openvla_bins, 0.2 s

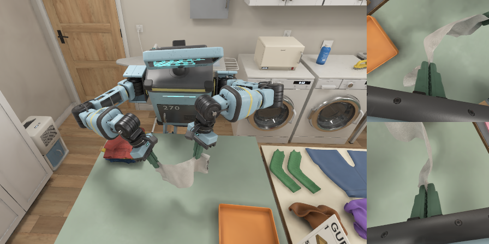R -111 174 849, 45 78 44, -29 59 -75, 2. L 52 127 799, -14 85 51, -62 -48 62, 2. Base. Camera 869, -1 -78 -62

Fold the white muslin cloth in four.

126 124 126 131 111 130 0 131 134 134 128 148 145 3 128 128 128
